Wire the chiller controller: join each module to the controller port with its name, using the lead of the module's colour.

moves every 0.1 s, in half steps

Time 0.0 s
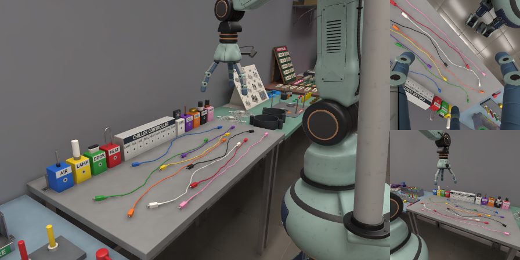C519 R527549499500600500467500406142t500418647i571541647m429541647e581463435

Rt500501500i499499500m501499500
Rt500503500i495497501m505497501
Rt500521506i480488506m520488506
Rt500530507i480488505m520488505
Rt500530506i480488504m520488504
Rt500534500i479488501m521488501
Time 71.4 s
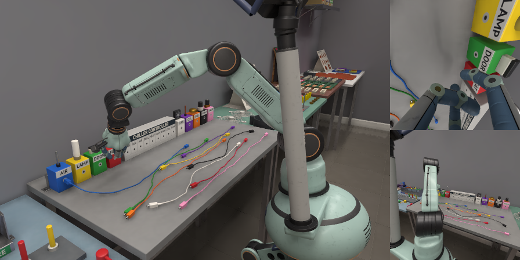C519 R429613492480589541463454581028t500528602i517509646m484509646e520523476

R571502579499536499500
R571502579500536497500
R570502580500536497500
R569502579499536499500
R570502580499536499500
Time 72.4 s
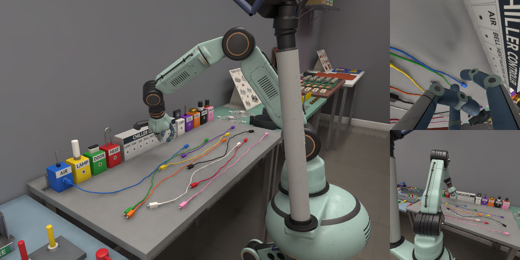C519 R469614536510590542522457588028t500528602i517509646m483509646e535512492

R570504580499536499500
R570510580499534499500
R567514575500532500500
R551514557500524500500
R534510537500516500500
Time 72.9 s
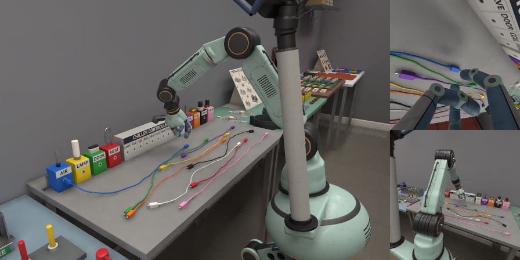C519 R486617554521591536545458579028t500528602i517509646m483509646e539512500

R516506518
R504502504501502499500
hold
hold
R501518499
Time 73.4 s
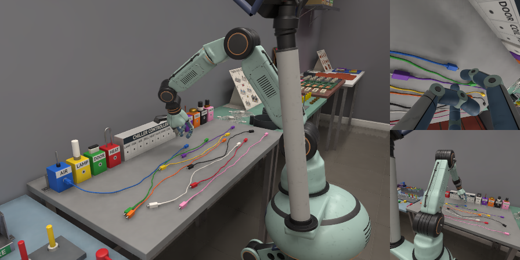C519 R487617556522591536547458578028t500528602i517509646m483509646e539512501

R504536498
R504548498
R501550499
R501540499
R500524500
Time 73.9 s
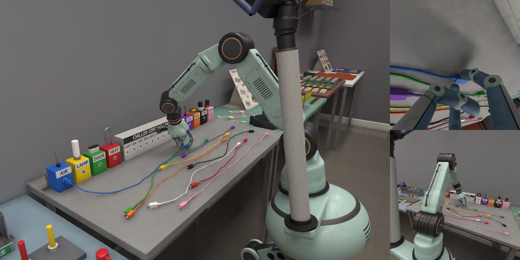C519 R488629555522591536547458578028t500528602i517509646m483509646e534516503

R500512500
R500504500
hold
Rm500500501
hold
R501498501
Rm499501501
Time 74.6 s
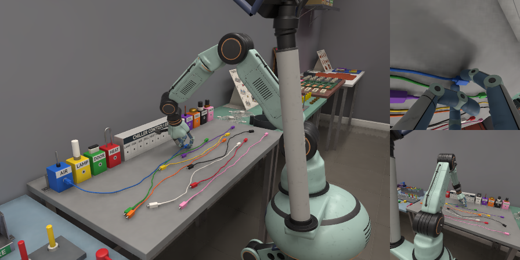C519 R488629555522591536547458578028t500528602i517510646m484510647e534517503

R501498501m499501500
Rm500500499
hold
hold
Ri486492494m514492495
Ri483490490m517490490
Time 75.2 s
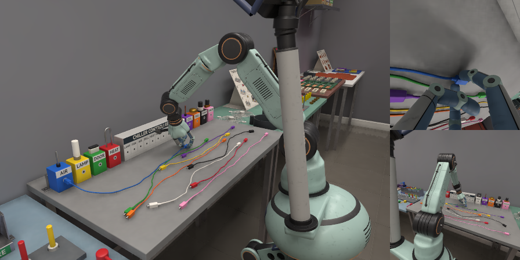C519 R488629555522591536547458578026t500528602i515509646m485509646e534516503

Ri483490490m517490490
Ri482493489m518492489
Rm519496489
Ri482497490m521499489
hold
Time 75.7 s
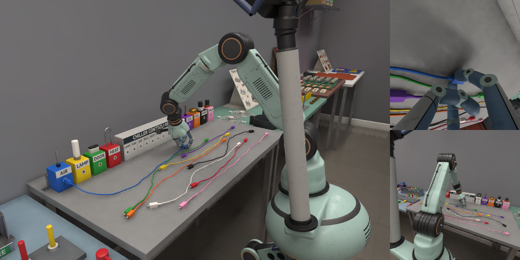C519 R488629555522591536547458578018t500528602i512501643m489502643e534516503

Rt500500499m520499489
Rt500500498
hold
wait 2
R497486497500496500500
R494470495500490500500
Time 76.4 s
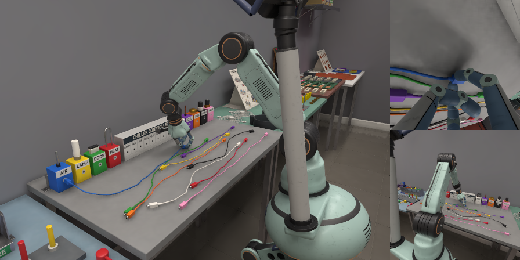C519 R488628555521591536546458578018t500528600i512501643m489502643e535516503

R491460492501480499500
R490458488501470499500
R482462481501464499500
R477468475501462501500
R472476474501464501500
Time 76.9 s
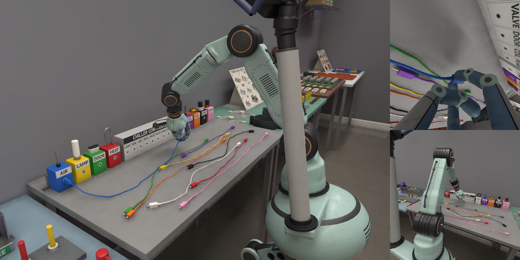C519 R483618551511590542523457587018t500528600i512501643m489502643e541510498

R471482473501464499500
R469486471501464499500
R468490470500464500500
R468494470500464500500
R468494470501462501500
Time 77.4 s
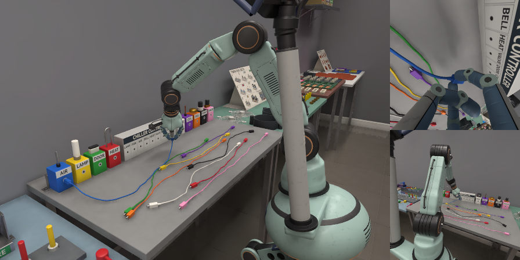C519 R475615543497590544492456589018t500528600i512501643m489502643e544507494

R468494470501462501500
R468496470501464501500
R467496471501464501500
R468494473500464500500
R467494471500464500500
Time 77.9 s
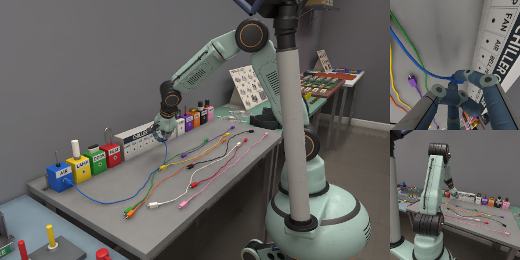C519 R465613535481589541463454581018t500528600i512501643m489502643e545506492

R465496473501462501500
R465500475500462503500
R465504478500464503500
R463508481501464501500
R460516487501464501500
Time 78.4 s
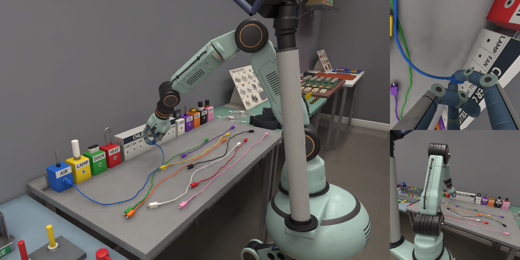C519 R455614529467588533438453563018t500528600i512501643m489502643e544507492

R462526500500470500500
R466534509500480500500
R475528512499490501500
R487520507
hold
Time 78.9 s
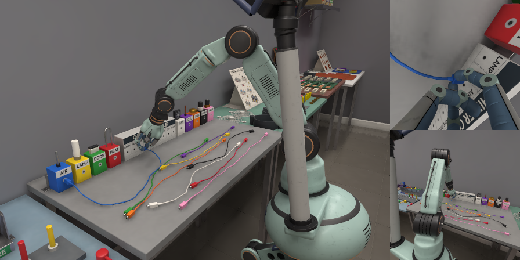C519 R447621530462588527429453552018t500528600i512501643m489502643e537511495

R499502501501500501500
hold
hold
hold
R506500508501502501500
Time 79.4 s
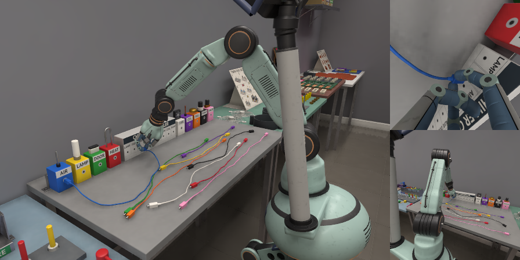C519 R447621530461588528429453552018t500528600i512501643m489502643e537511495

R510502518503504503500
R510504521503506503500
R508504521503506503500
R500502514
R495500509
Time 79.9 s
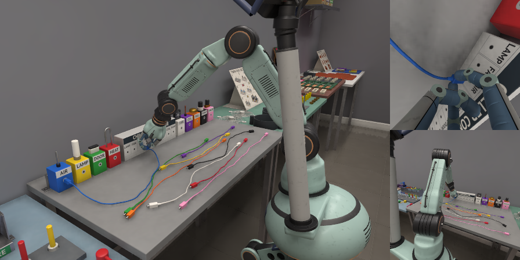C519 R449621535461586531432450554018t500528600i512501643m489502643e538511496

R492500506
R492500506
R492500506
R492500506
R492502506
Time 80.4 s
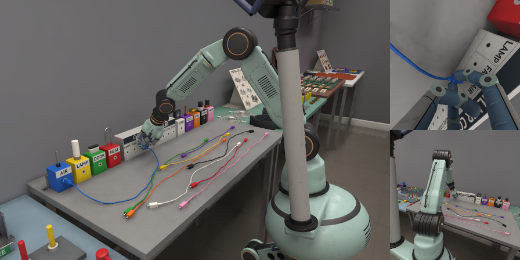C519 R447621536461587531432450554018t500528600i512500643m489501643e536513496

R492502506
hold
hold
R500500500
hold
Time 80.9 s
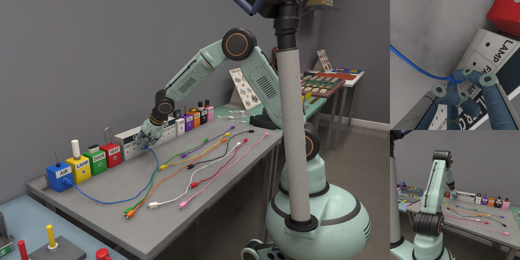C519 R446622536461587531432450554018t500528600i512499642m489500642e536513496

R500500500
hold
hold
Rt500500501i508505499m492505499
Rt500500502
Ri508505499m492505499
